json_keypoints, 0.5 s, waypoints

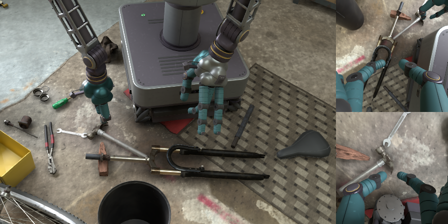R 273 -416 93, 0 0 -100, -97 -25 0, 31, tips 0 -31 231, 37 164 206, 0 28 235, -37 164 207. L 471 -76 342, 7 -37 -93, -98 -17 0, 41, tips 0 36 232, 37 -164 206, 0 -33 235, -37 -164 207. Camera 1372 -420 1402, -62 18 -76, 20 98 7
{"right": {"points": [273.0, -416.8, 212.8, 298.1, -410.1, 92.8, 248.3, -422.8, 92.7], "thumb": [0.0, -31.2, 231.4], "index": [36.8, 164.4, 206.4], "middle": [0.0, 28.5, 234.6], "ring": [-36.8, 164.3, 206.6]}, "left": {"points": [462.7, -32.5, 453.6, 440.6, -81.7, 342.1, 500.9, -71.1, 342.2], "thumb": [0.0, 36.1, 232.0], "index": [36.8, -164.2, 206.3], "middle": [0.0, -33.4, 234.8], "ring": [-36.8, -164.1, 206.6]}}

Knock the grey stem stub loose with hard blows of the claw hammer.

{"right": {"points": [270.6, -417.2, 192.2, 291.6, -412.0, 72.2, 249.6, -422.2, 72.2], "thumb": [0.0, -29.0, 231.4], "index": [36.9, 163.5, 207.6], "middle": [0.0, 23.5, 233.6], "ring": [-36.9, 163.3, 207.1]}, "left": {"points": [462.8, -32.3, 453.3, 440.6, -81.6, 341.9, 501.1, -70.9, 342.0], "thumb": [0.0, 36.2, 231.9], "index": [36.9, -164.3, 206.1], "middle": [0.0, -33.5, 234.7], "ring": [-36.9, -164.4, 206.3]}}
